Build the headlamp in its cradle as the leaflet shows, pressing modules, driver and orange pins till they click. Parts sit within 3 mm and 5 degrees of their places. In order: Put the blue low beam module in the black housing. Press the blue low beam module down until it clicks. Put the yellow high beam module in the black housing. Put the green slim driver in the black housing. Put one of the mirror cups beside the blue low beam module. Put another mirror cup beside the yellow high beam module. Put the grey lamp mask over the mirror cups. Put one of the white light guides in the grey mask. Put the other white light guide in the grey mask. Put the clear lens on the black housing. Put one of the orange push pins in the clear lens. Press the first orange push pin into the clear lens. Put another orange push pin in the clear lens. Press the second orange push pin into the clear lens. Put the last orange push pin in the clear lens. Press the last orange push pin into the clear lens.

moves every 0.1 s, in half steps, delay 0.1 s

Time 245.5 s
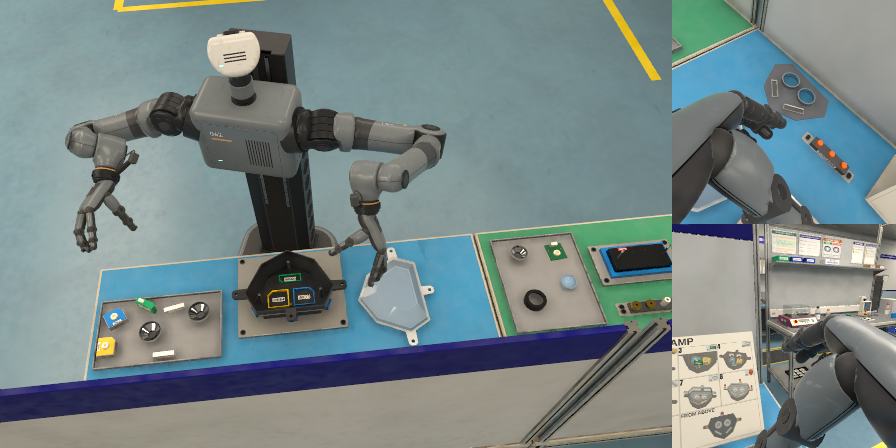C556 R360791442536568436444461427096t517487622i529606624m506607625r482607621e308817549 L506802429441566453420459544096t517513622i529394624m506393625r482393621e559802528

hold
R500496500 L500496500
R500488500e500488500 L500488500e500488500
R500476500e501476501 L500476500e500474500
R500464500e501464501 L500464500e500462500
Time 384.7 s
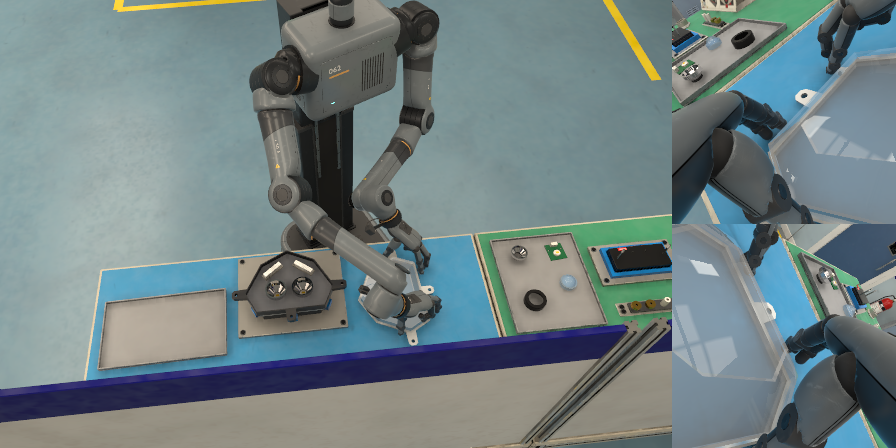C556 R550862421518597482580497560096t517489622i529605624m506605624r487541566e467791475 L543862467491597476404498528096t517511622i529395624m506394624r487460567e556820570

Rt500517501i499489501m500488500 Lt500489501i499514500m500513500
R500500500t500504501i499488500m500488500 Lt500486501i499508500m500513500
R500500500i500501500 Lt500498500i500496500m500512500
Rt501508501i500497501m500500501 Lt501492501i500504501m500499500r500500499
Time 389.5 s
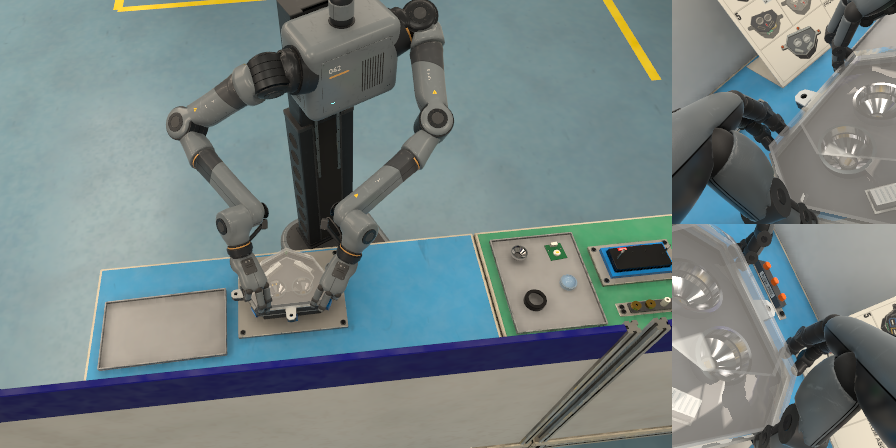C556 R441843429482597484556496417074t516502623i528597625m506587625r486542557e392790534 L488843433477597511534498594078t517503623i528405625m506412625r486457557e559778523

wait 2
Rt504515501i499491501m500499500 Lt503485502i499510501m500502500
Rt501505501i500497501 Lt501495501i500503501m500501500
Rt500499500i500501500m500501500 Lt500501500i500499500m500499500
Rt500499500i500501500 Lt500501500i500499500m500498500
R500506500t501499500i500502500m500502500 Lt501501500i500498500m500498500
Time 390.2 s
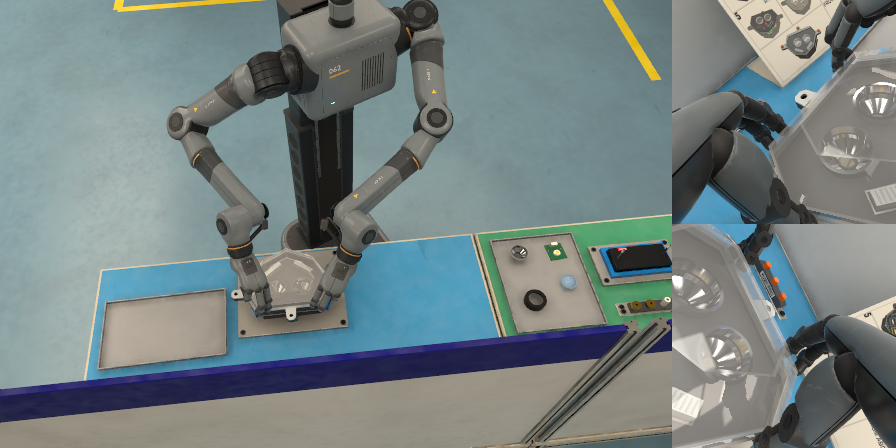C556 R441843429482597484556496417077t515500623i528599625m506588625r486542557e392790534 L487843433477597510534498594081t516505623i528404625m506411625r486457557e559778523

Rt501498500m500503500 Lt501502500i500498500m500497500
Rt501494500i500501501m500508500r500499502 Lt501504500i501495500m500493500r500501502
Rt502488499i500503500m500514500r500499505 Lt501508499i501494500m500486500r500501505
Rt502489499i501505499m500513500r500499505 Lr500501505
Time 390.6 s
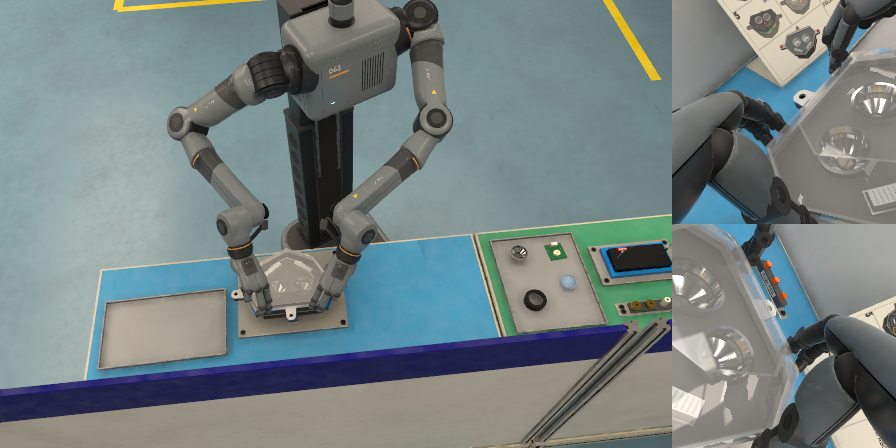C556 R441843429483597484556496417090t516493623i529604624m506596625r487542559e392790534 L487843433477597511534498594093t517510623i529398624m506403625r487458558e559778523

Rt501495499i500505498r500499506 Lt500502500i500498500r500501505
R500502500500500500500r500499505 Lt500498501r500501505
R500500500t500501501r500499504 Lr500501504
Ri500499501 Lr500501503
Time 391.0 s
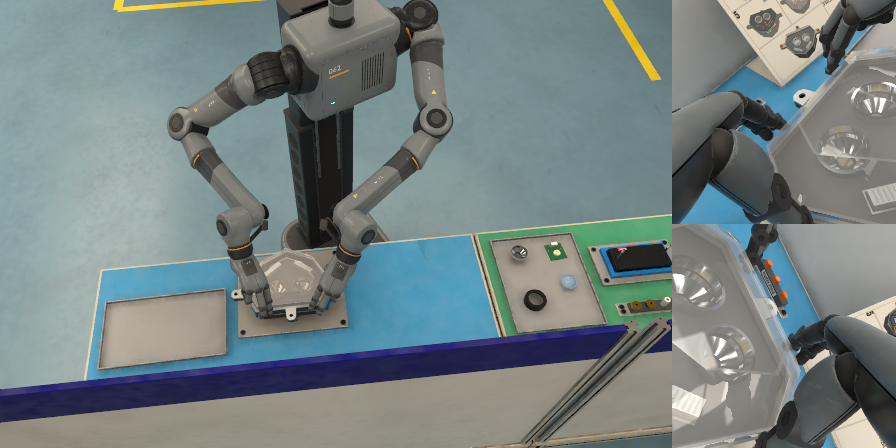C556 R441844429483597484556496417096t517488622i529608622m506604625r487540565e392790534 L487843433477597511533498594096t517511623i529397624m506395625r487459565e559778523

Rr500500501
R500496500r500500501 L501496501
R500478500t500501500 L501478501e513482491
R501460501 L500460500e519462485
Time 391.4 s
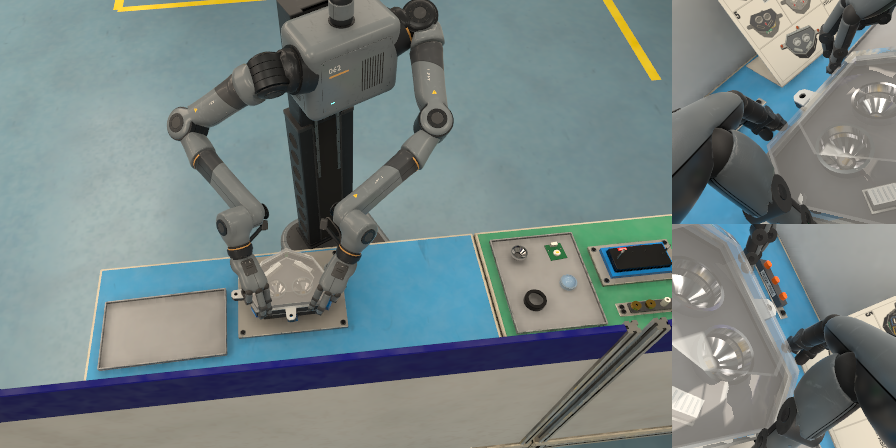C556 R441842429483597484556496417096t517489622i529605624m506604625r487540567e392789534 L487842433477597511533498594096t517511623i529397625m506395625r487460566e560777522

R501454501i500501500 L501454499e519454485
R499460501i500499500 L501460501e515458487
R500474500 L501476501e509476492
L500492500
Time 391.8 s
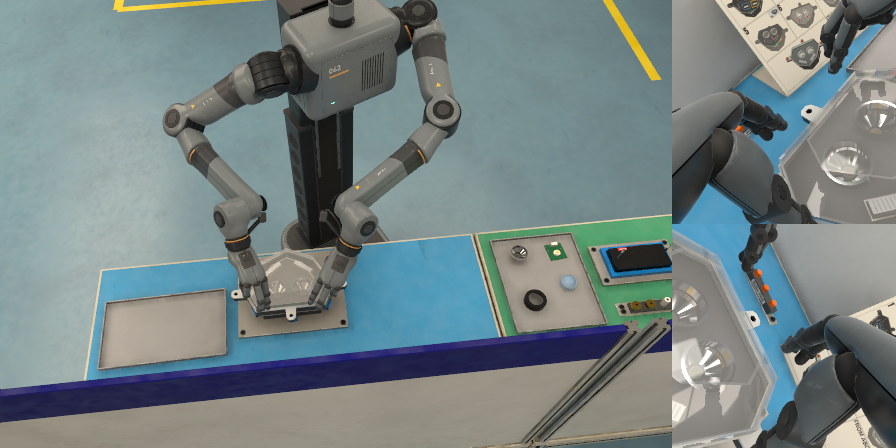C556 R441834429483597484556496417096t517490622i529604624m506604625r487540567e390786533 L487834433477597510533498594096t517511623i529397625m506395625r487460566e564769520

hold
hold
hold
hold
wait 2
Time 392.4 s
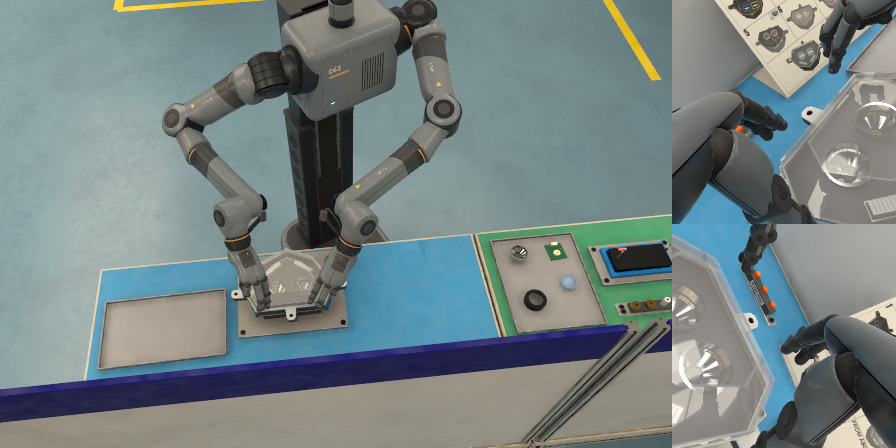C556 R441833429483597484556496417096t517490622i529604624m506604625r487540567e390786533 L487834433477597510533498594096t517511623i529397625m506395625r487460566e564769520

hold
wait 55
R500478500 L519496512497496497500
R503458494501502499500t500507501i499495501m500498500 L541492524494494497500
R519456480502506496500t500513501i499489501m500492500 L565488538490490498500
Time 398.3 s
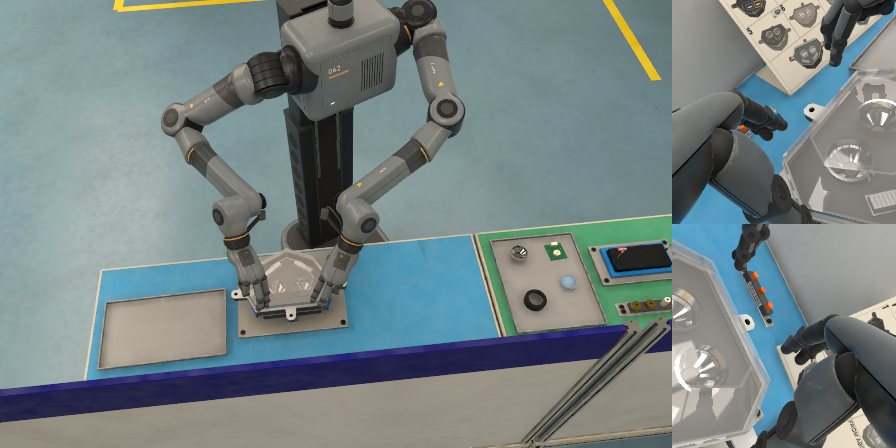C556 R441829428483597484555496417096t517491623i529603624m506604625r487540567e389785532 L491833436479597508531499595096t517511623i529397625m506395625r487460566e570769521

R536466462502508496500t500515501i499486501m500489500 L580486549487486495500
R539486454502510496500t500513500i499489500m500489500 L588486552486486494500e598508551
R536506453503510494500t500513500i499490500m500489500 L591486552487486495500e594506558
R533516456502510493500t500515500i499490500m500488500 L590486554487484495500e586506565
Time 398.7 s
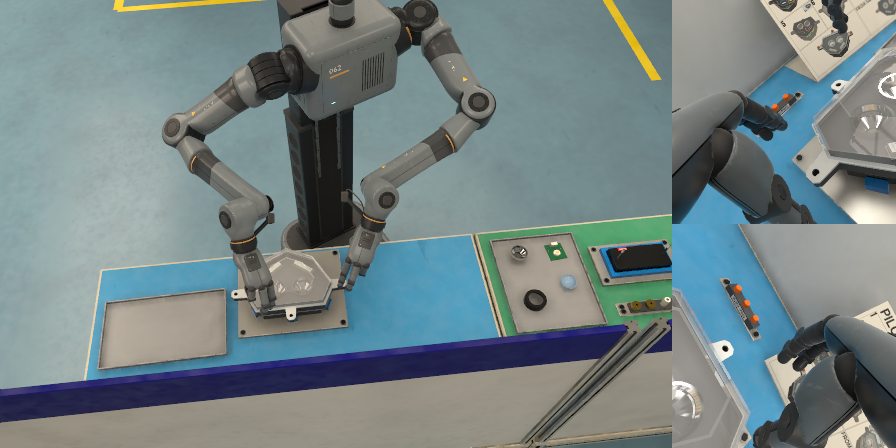C556 R449826419486598487549496413064t517508624i527587625m506591625r487540567e393787520 L510829446482598495521509597096t517511623i529397625m506395625r487460566e591771532

R534516458502510493500t500516500i499489500m500488500 L588486555486484494500
R536516459500510494500i499489500m500488500 L590486556486484494500
R536516459500510494500t500509500i499488500m500488500 L592486554486484494500
R536516456503510494500t500501500i499494500m500488500 L592486554489486494500e559496582
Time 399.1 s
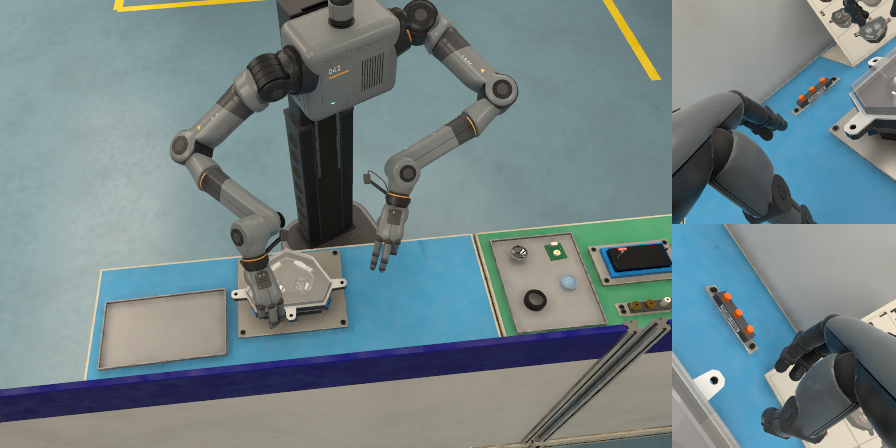C556 R457830410489599490542495409034t517524624i526574625m506576625r487540567e400792510 L530826457488598482509520598096t517511623i529397625m506395625r487460566e607774549

R536516456503510494500t500501500i499493500m500494500 L591486552489486494500e552492583
R534516458500510494500t500498500i500498500m500499500 L590488551486484494500e544492587
R533516459500510494500t500507499i500494499m500498499r500500499 L591488552486484494500
R534516458500510494500t500501500i500499500r500501500 L592486554486484494500
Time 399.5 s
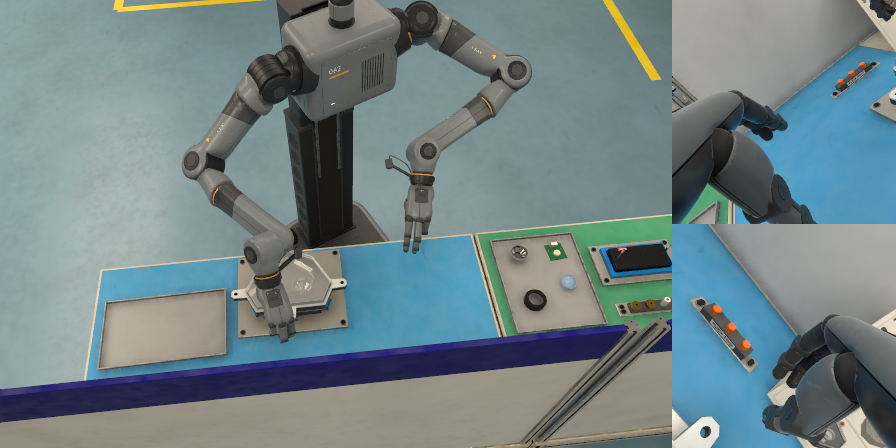C556 R464833400493599493535496406028t517525624i525568625m506570625r487540567e409796501 L550822469494595471499529596096t517511623i529397625m506395625r487460566e617772569

R534516458500510494500t500505499i500497499m500496499r500500499 L592486554486484494500
R536516459502508493500t501510497i500495498m500494498r500500498 L591486552486484494500e520474596
R534516458502510493500t500499500i500501500m500500501r500500501 L590488551486484494500e514466593
R533516456502510496500m500501501r500500501 L590488551486484494500e506466592
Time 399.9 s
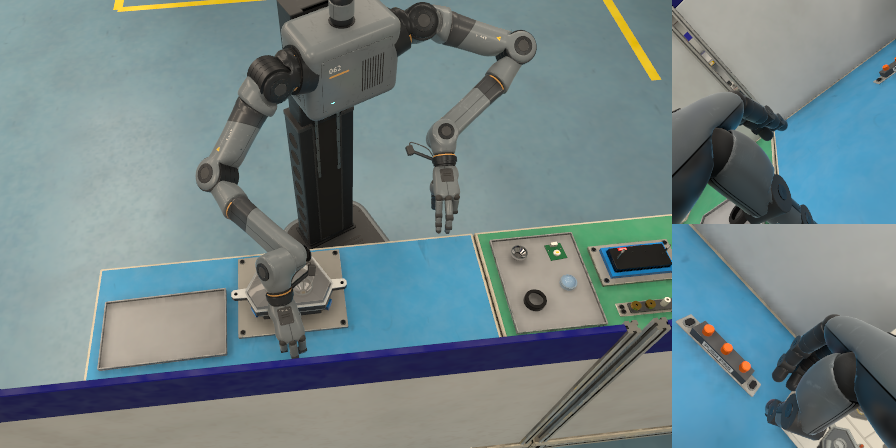C556 R472837391497600495527496404015t518533622i525563623m506564623r487540565e419798493 L570819480503592460489540591096t517511623i529397625m506395625r487460566e622767590

R534518458502510496500t499494502 L591488552486484494500e500458589
R533522462500508494500m500501500 L592488554486484494500
R528530466500508494500 L591488552486484494500
R522542474500506497500 L591488552486484494500
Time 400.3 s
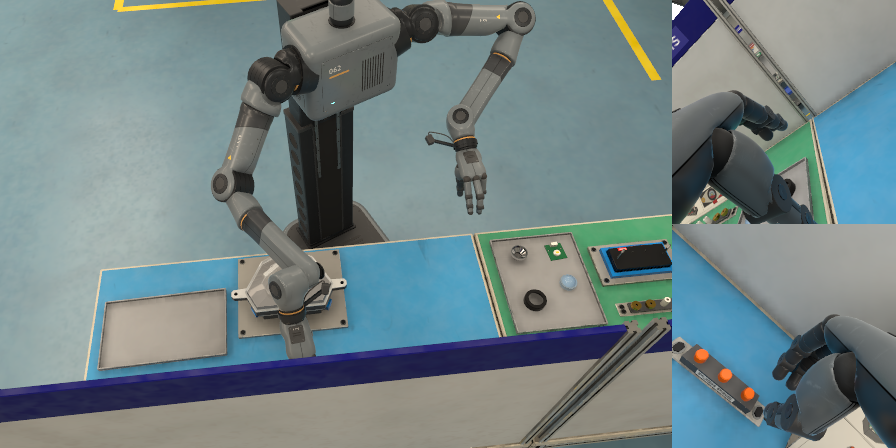C556 R479842382500600497521497402024t517526624i525567625m506567624r487540567e430799486 L590816491512586451481550584096t517511623i529397625m506395625r487460566e621757609

R515548481500504497500 L591488552486484494500
R506546492 L590488551486484494500
R501538499 L590488551486484494500
R500522500 L591486552486484494500
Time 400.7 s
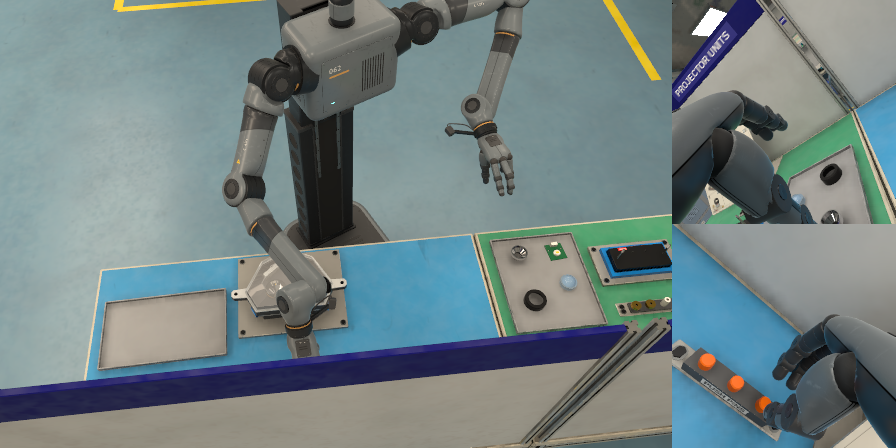C556 R482852380501600497519497402024t517526624i525567625m506567624r487540567e435800485 L610812502523580444474560576096t517511623i529397625m506395625r487460566e617744620

L591486552485484495500
L591488549485484495500
L591488549487482495500
L590488551487482495500
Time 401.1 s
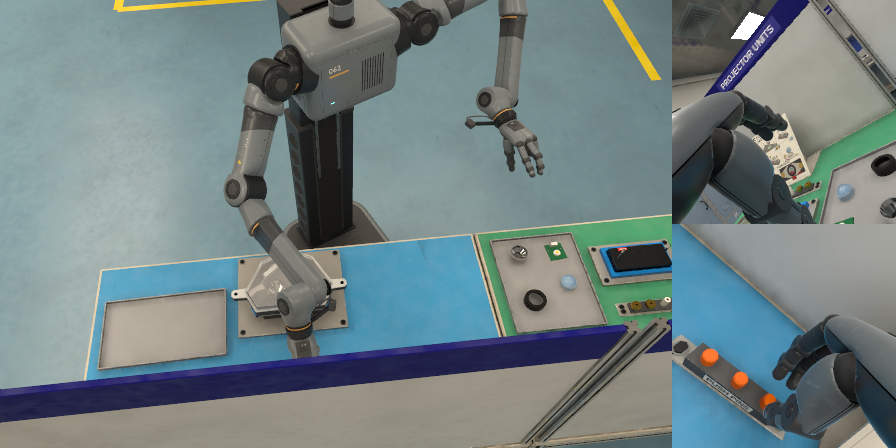C556 R482853380501600497519497402024t517526624i525567625m506567624r487540567e435800485 L630809513533572439468569565096t517511623i529397625m506395625r487460566e613733623

L588486552486484494500
L586486549486484494500
L582488545487486495500
L563492537490488495500
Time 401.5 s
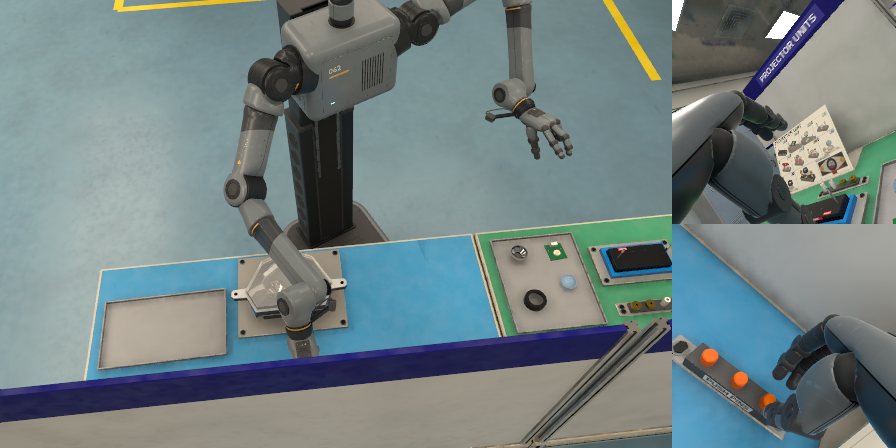C556 R482853380501600497519497402024t517526624i525567625m506567624r487540567e435800485 L649806524542564436464577554096t517511623i529397625m506395625r487460566e611728624

L543496526493490495500
L521498511
hold
hold
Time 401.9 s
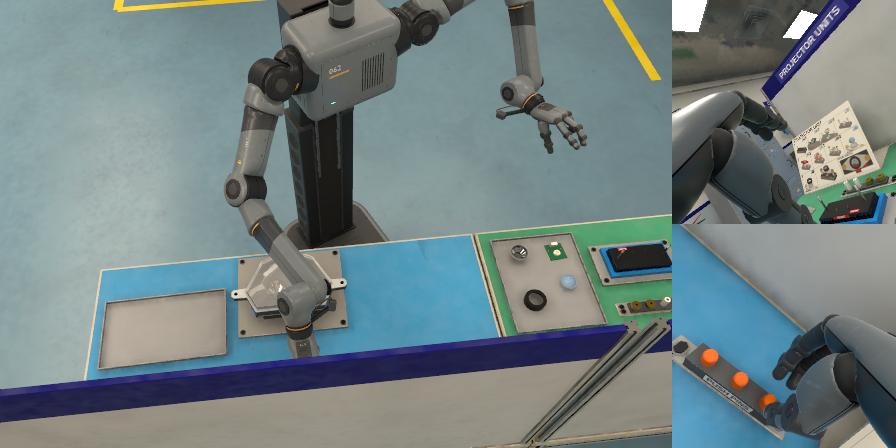C556 R482853380501600497519497402024t517526624i525567625m506567624r487540567e435800485 L655805528546561436464579550096t517511623i529397625m506395625r487460566e611728624

hold
R499514501
R497526500500502500500
R497532500
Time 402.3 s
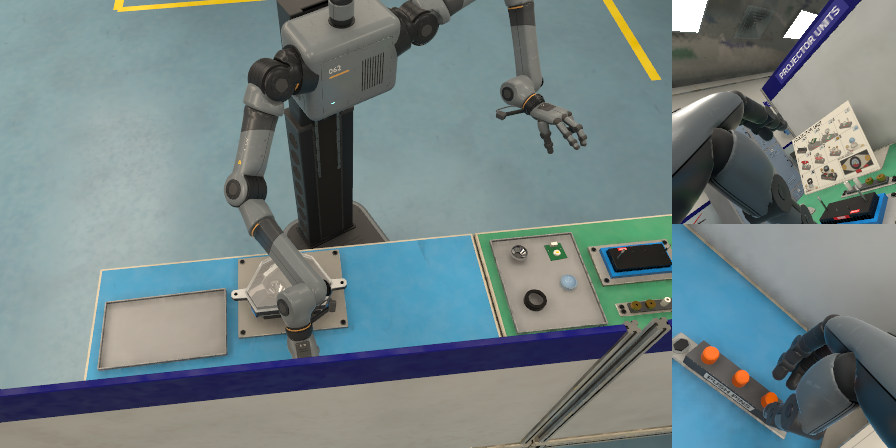C556 R481856380501600497519497402024t517526624i525567625m506567624r487540567e436801486 L655805527546561436464579550096t517511623i529397625m506395625r487460566e611729624

R500526500
R500516500
hold
hold
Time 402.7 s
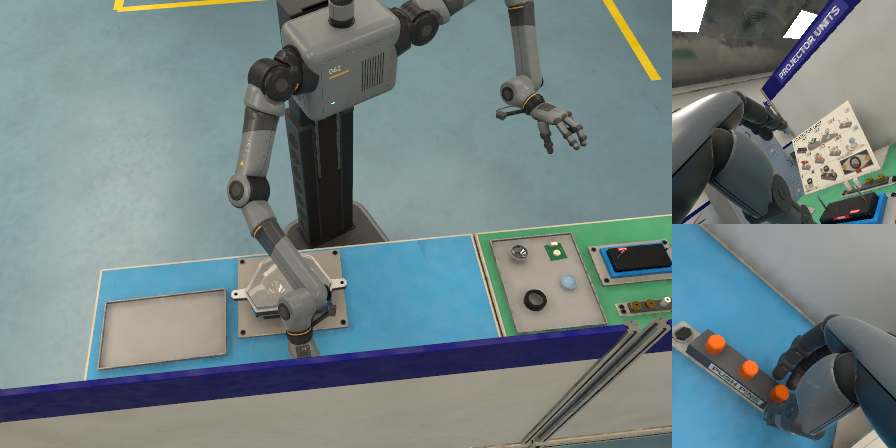C556 R481859380501600497518497402024t517526624i525567625m506567624r487540567e437802486 L655805527546561436464579550096t517511623i529397625m506395625r487460566e611728624

Rt500504500i500497500m500497500
Rt500506500i500495500m500495500
Rt500506500i500495500
Rt500505500i499495500m500495500
Rt500500499i499494500m500495500
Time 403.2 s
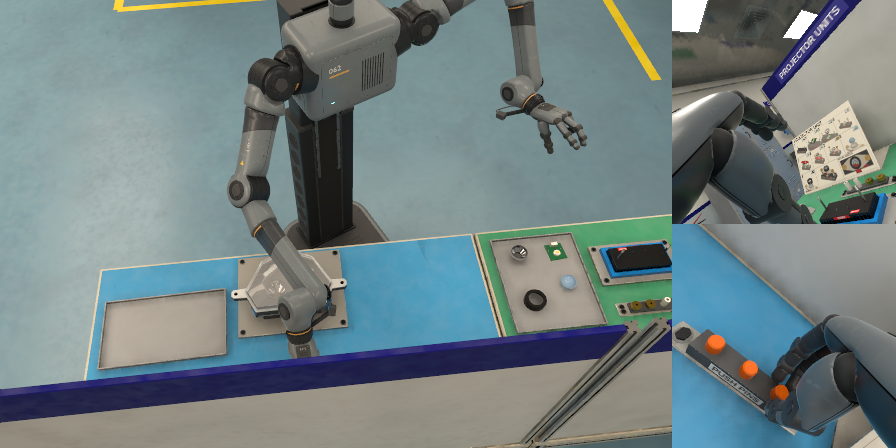C556 R481859380501600497518497402015t517531624i525563625m506563625r487540567e437802486 L655805527546561436464579550096t517511623i529397625m506395625r487460566e611728624

Ri499494500m500499500
Rt500498500i499494500
R500504503501500501500t501508498i500496498m500496498r500500499
R500504503t502516496i499493497m500493497r500500497
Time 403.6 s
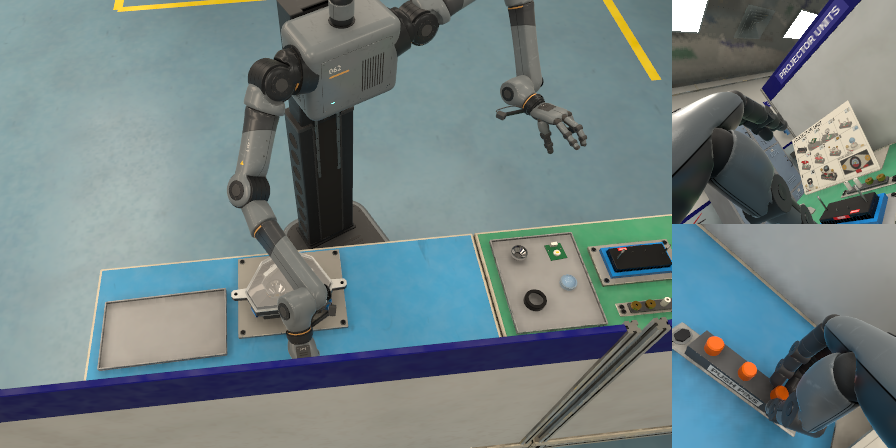C556 R481859379501600496518496402013t516530623i525559626m506562625r487540567e437802486 L655805527546561436464579550096t517511623i529397625m506395625r487460566e611729624

Rt502521493i499490495m500490495
Rr500500497
Rr500500497
Rr500500497
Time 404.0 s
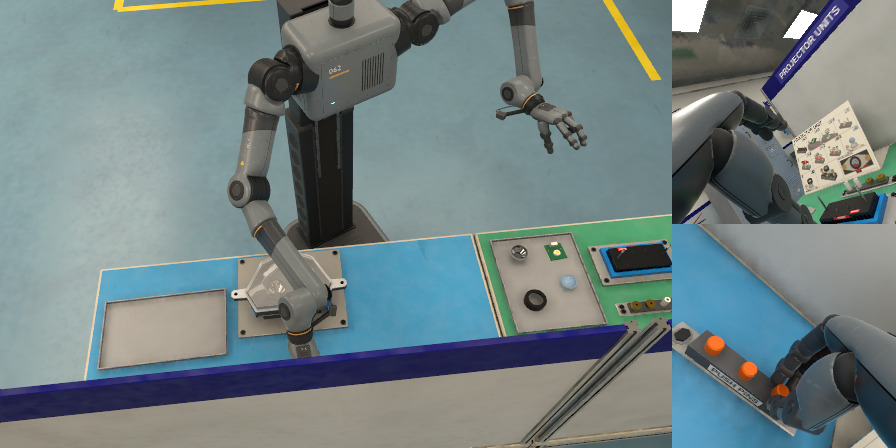C556 R481859380501600497518497402010t517534623i525560625m506562625r487540563e438802486 L655805527546561436464579550096t517511623i529397625m506395625r487460566e611729624

Rm500489496r500500497
hold
R500500503r500501497
R500482506500498500500
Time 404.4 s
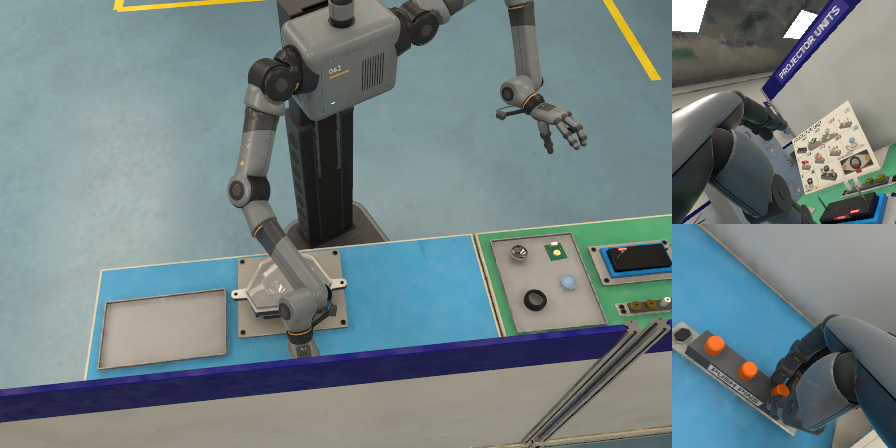C556 R481859380500600497518497402010t517535623i525560625m506562625r487541559e438802486 L655805527546561436464579550096t517511623i529397625m506395625r487460566e611729624

R502462514500496500500
R512448543500490500500r500501498
R521454573500482500500
R524460589500478500500
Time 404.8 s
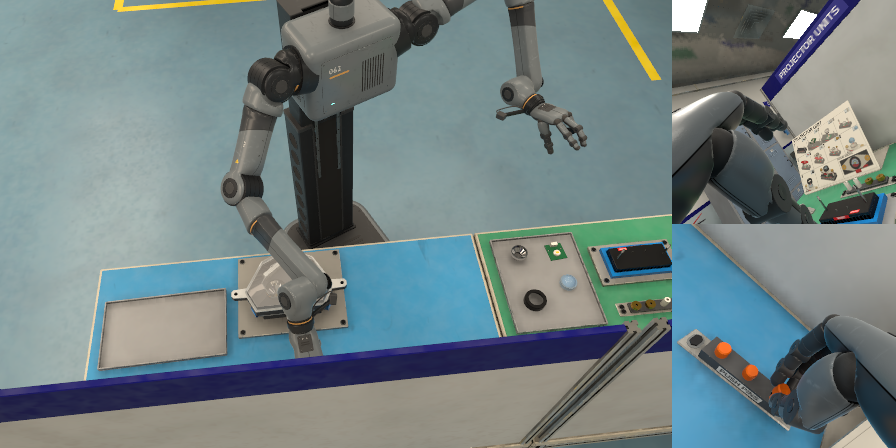C556 R484850388501600496525496403006t516537622i525559624m506560625r487542557e430803490 L655805527546561436464579550096t517511623i529397625m506395625r487460566e611729624

R526464590501476499500
R527466592501476499500
R528466593501476501500
R527466595501476501500e456492532
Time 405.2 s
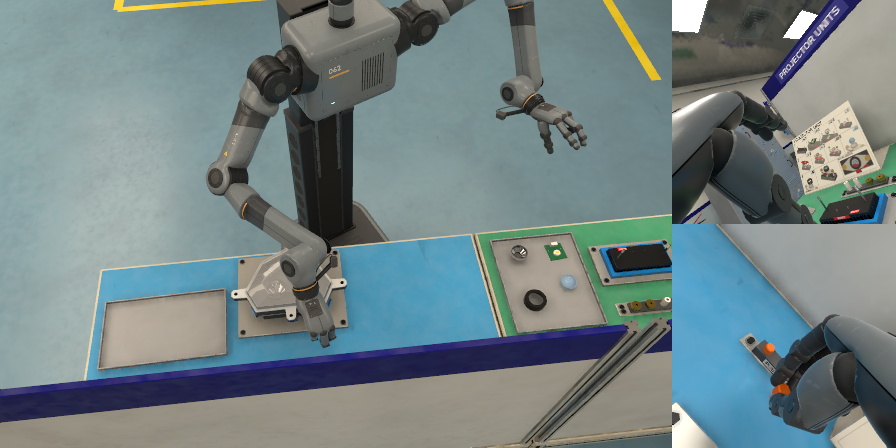C556 R490843408501600496542496409006t516537622i525559624m506560625r486542556e419804500 L655805527546561436464579550096t517511623i529397625m506395625r487460566e611729624

R528466596501476499500
R527466595501476499500
R528468593503476500500t503517494i499490497m500492496r500501500
R527474589503478500500
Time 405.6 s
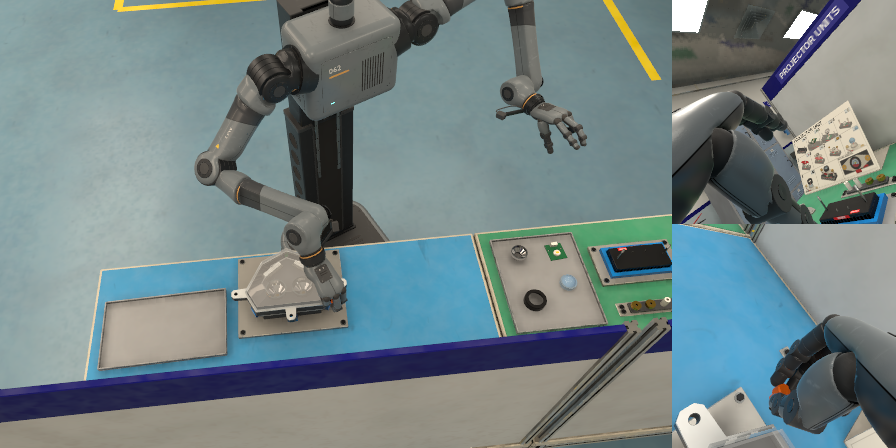C556 R495835429502600497557496418006t516537622i525559624m506560625r486542556e411802506 L655805527546561436464579550096t517511623i529397625m506395625r487460566e611729624

R525484580501480499500
R516508553500486500500
R506526524
R503522506t503514495i499492497m500494497
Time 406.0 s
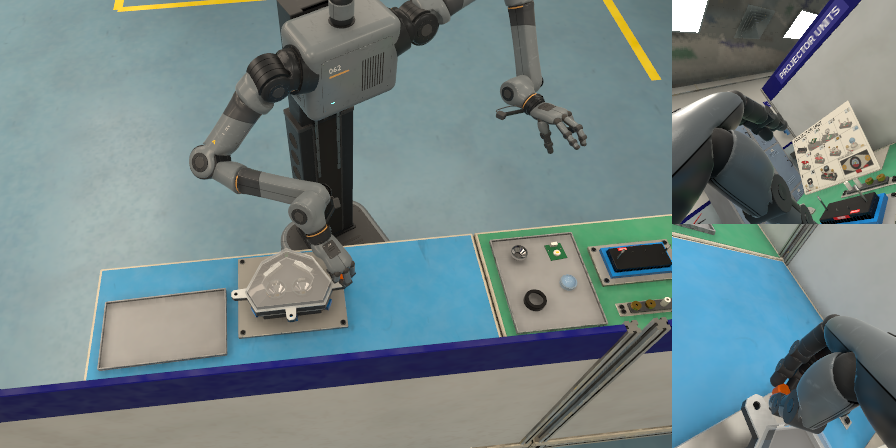C556 R499836441502600497565496424006t516537622i525559625m506560625r486543556e408802511 L655805528546561436464579550096t517511623i529397625m506395625r487460566e611729624

R500510500t503511496i499493497m500495498
hold
hold
Rt502512496i499493498
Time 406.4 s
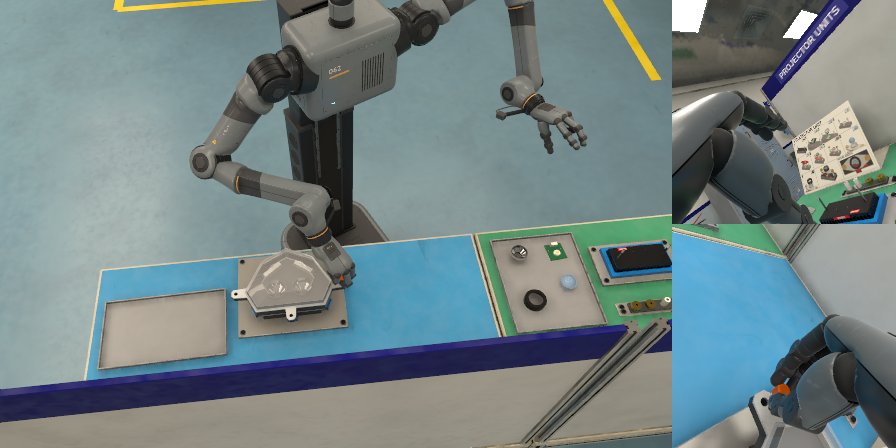C556 R499837441502600497565496424007t517536622i525559624m506560625r486543556e408802512 L655805527546561436464579550096t517511623i529397625m506395625r487460566e611728624

hold
R500500500499500499500
R499504501494500497500
R498506504490500495500
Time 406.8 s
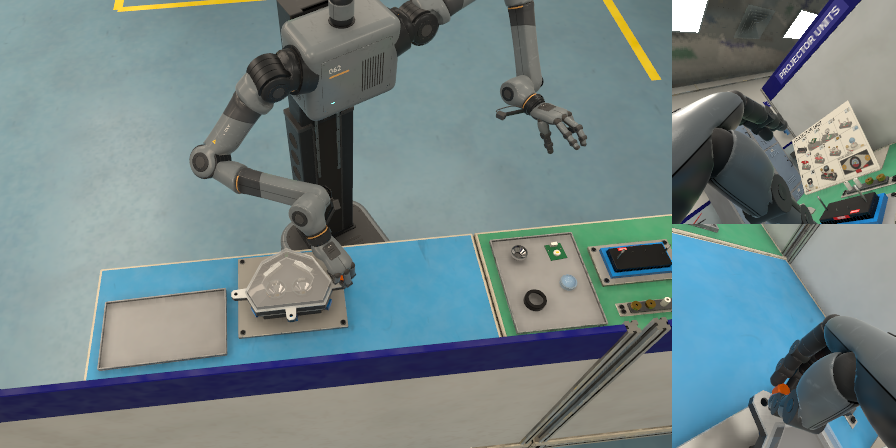C556 R499837441503600495565494424007t517536622i525559625m506560625r486543556e408802513 L655805527546561436464579550096t517511623i529397625m506395625r487460566e611728624

R498506507487500495500
R500508506486500494500
R498512504487498495500
R498516504492498497500
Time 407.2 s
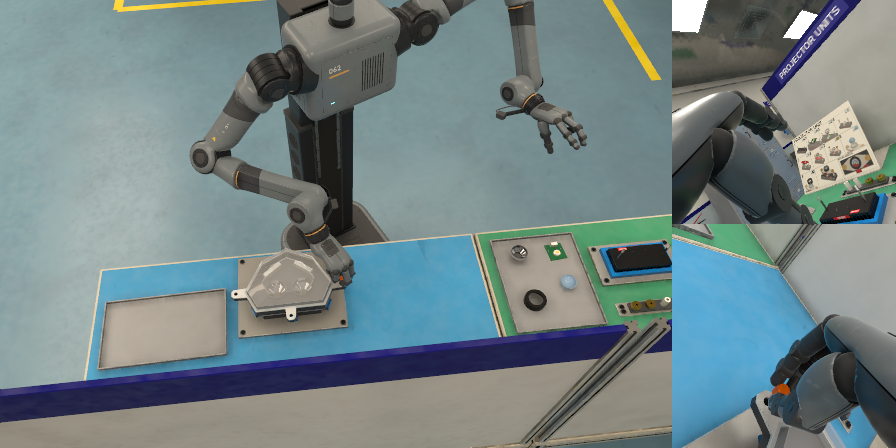C556 R499839442507599486565485426007t517536622i525559625m506560625r486543556e407804519 L655805527546561436464579550096t517511623i529397625m506395625r487460566e611729624

R499518501
R500514500
Rt502513495
Rt502515495i499491497
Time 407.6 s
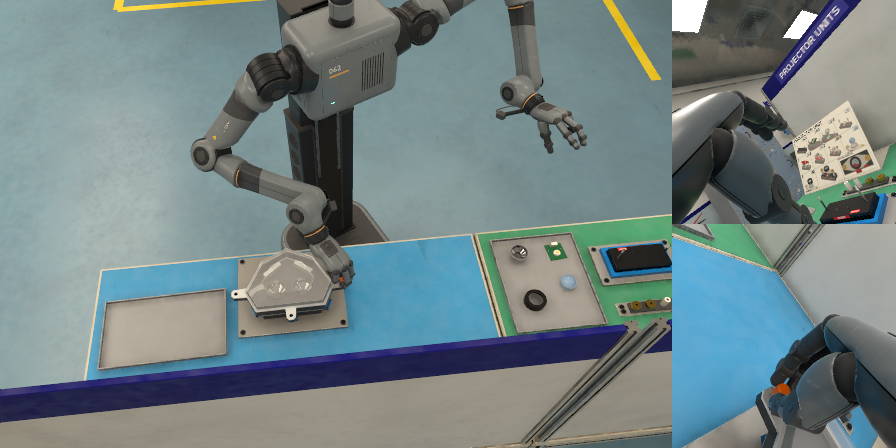C556 R499841443508598484565483426007t517536622i525559625m506560625r486543556e407805521 L655805528546561436464579550096t517511623i529397625m506395625r487460566e611728624

Rt503517494i499490497m500493498
Ri499490496m500493497
R499508499t504525489i499485494m500488495
R499514499t505527487i499483493m500487494
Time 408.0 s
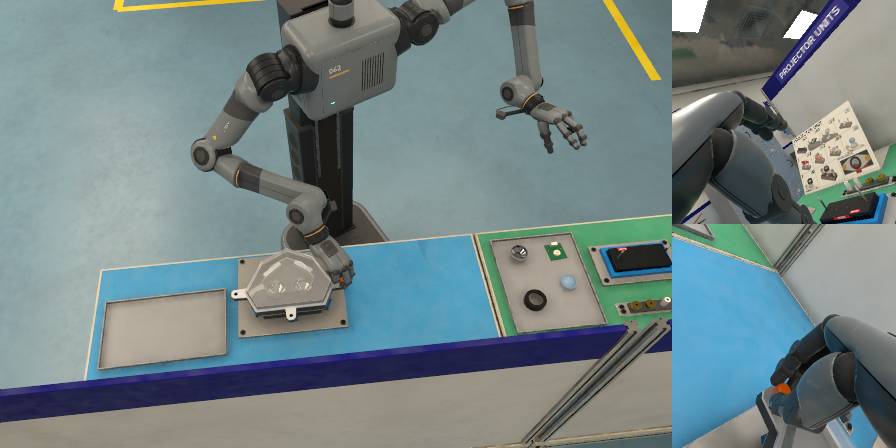C556 R499841442508598484565483426006t516537622i525559625m506560625r486543556e407805521 L655805528546561436464579550096t517511623i529397625m506395625r487460566e611729624

R500516500t505528487m500486494
hold
R499508499
R499504499
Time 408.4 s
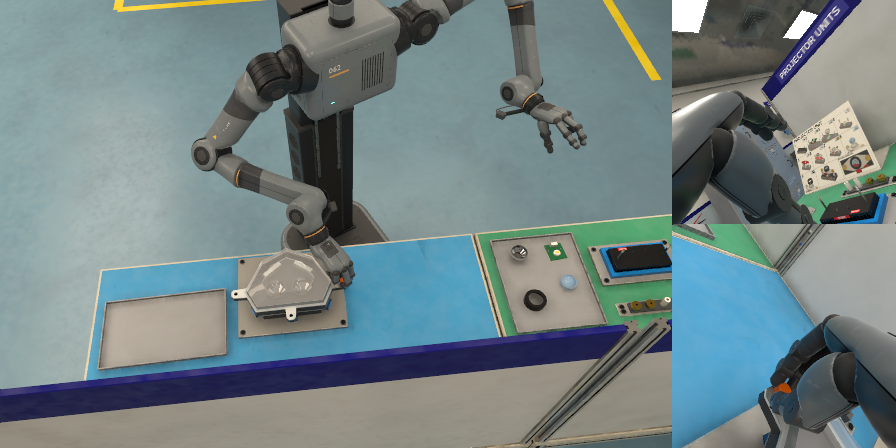C556 R499842443508598484565482426005t516538622i525559625m506560625r486543556e407805521 L655805528546561436464579550096t517511623i529397625m506395625r487460566e611729624

R499502499t502515494i499492497m500493497
R499502499t500500499i500499500m500499500
Rt500499500i500501500m500501500
Rt500499500i500502500m500502500
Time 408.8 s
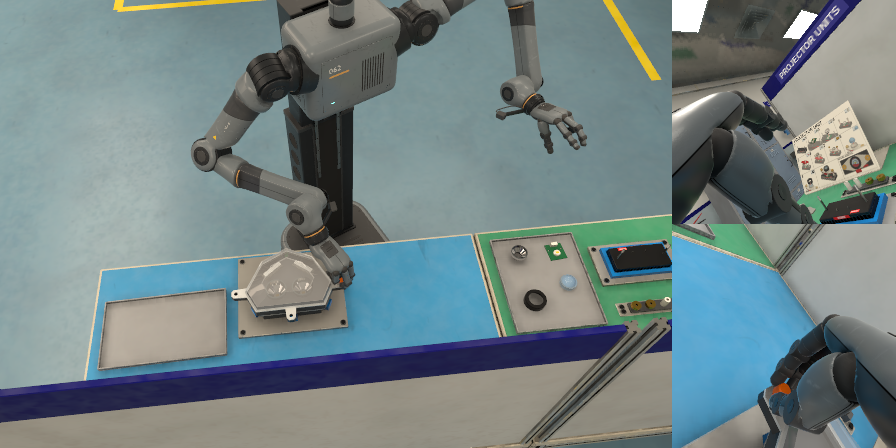C556 R499842442508598484565483426009t516536622i525560625m506562625r486543556e407805521 L655805527546561436464579550096t517511623i529397625m506395625r487460566e611729624

Rt500499500i500502500
Rt500498500i500503500m500503500
Rt500496500i500504500m500504500
hold
Rt500496500
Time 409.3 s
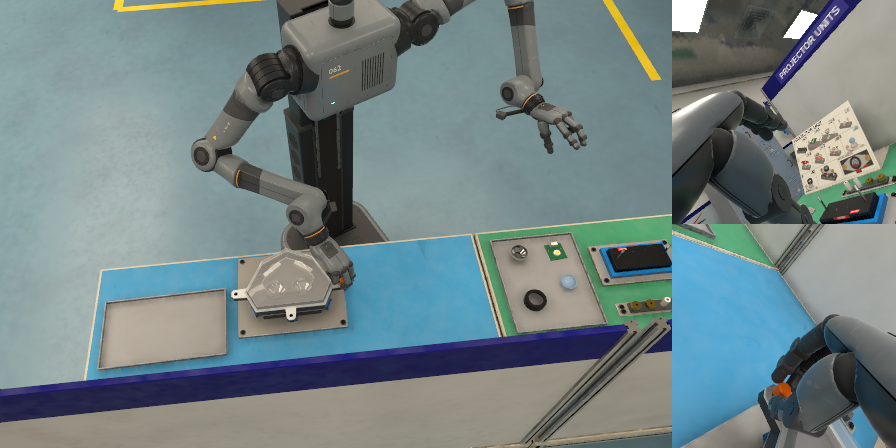C556 R499842442508598485565483426016t516533622i525565625m506566625r486543556e407805521 L655805527546561436464579550096t517511623i529397625m506395625r487460566e611728624

hold
R500492500501502501500i500499500m500499500
R499476499504502502500
R497472497508502503500t500499501i500500499r500499503
R496482493515506508500t501499501i500501500m500499499r500499505
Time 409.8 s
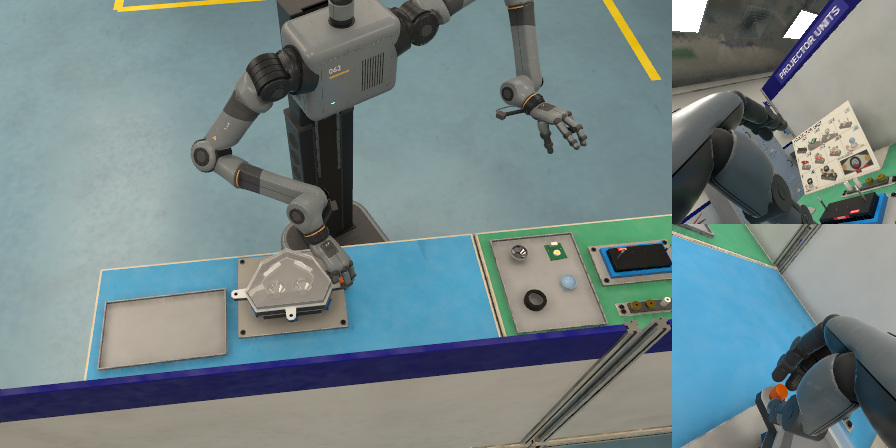C556 R499839442507599487565485425018t516531622i525564625m506566625r486543556e407804518 L655805527546561436464579550096t517511623i529397625m506395625r487460566e611728624

R495492491519508509500t501499501i500501500r500499505
R495496491518506508500t501499501r500499505
R496498496514504506500r500499505
R499498499r500499504
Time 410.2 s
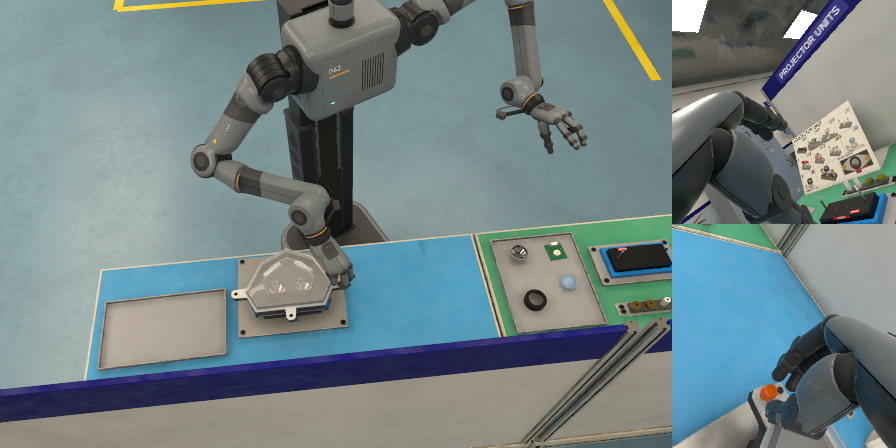C556 R497838441501600499561499421019t517529623i525565625m506565624r487541563e409803512 L655805527546561436464579550096t517511623i529397625m506395625r487460566e611728624

Rr500499503
hold
Rt500505500i500495500m500495500
hold
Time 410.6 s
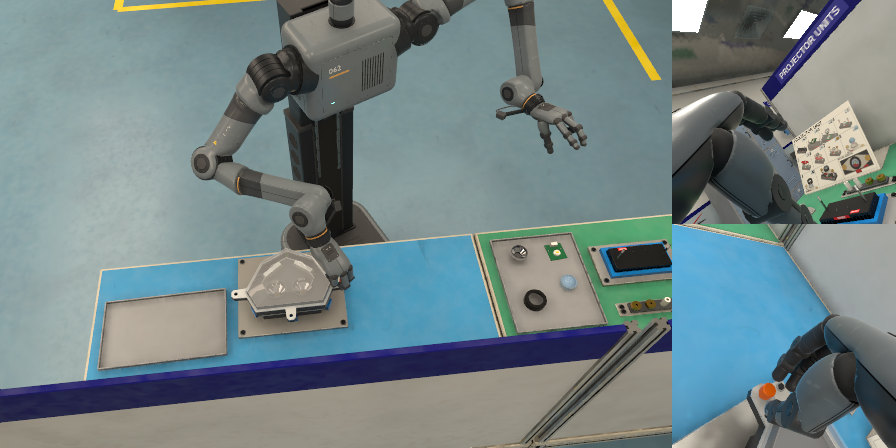C556 R497837441500600501561501421019t517529624i525565625m506565624r487540566e409803511 L655805527546561436464579550096t517511623i529397625m506395625r487460566e611728624

Rt500505500i500495500
Rt500504500i500495500m500495500
Rt500504500i500495500m500495500
Rt500504500i499495500m500495500
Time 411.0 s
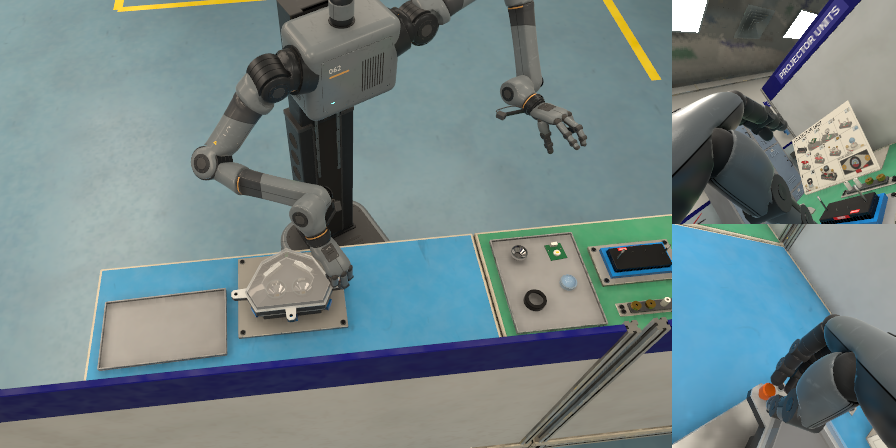C556 R497837441500600501561501421007t517535624i525559625m506558625r487540566e409803511 L655805527546561436464579550096t517511623i529397625m506395625r487460566e611728624

Rt500504500i499494500m500495500
Rt500505500i500495500m500495500
R500504500t500505500
R500510500t501508497i500495498m500496498r500500499
